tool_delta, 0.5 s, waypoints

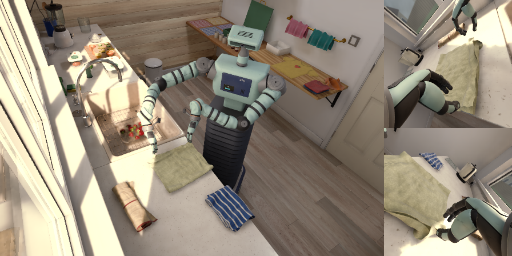R -158 1072 989, 3 100 -8, 36 -9 -93, 26, tips 13 20 104, 18 59 106, 3 59 105. L 49 1070 1090, 0 100 0, 21 0 98, 28, tips 13 -19 104, 17 -59 105, 3 -60 105. Base. Camera 2063, 4 67 74, 100 -6 0

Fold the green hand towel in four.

R502503500500500500501t500500500i500501500m500500500 L497499500500500500499t500500500i500500500 B497493510
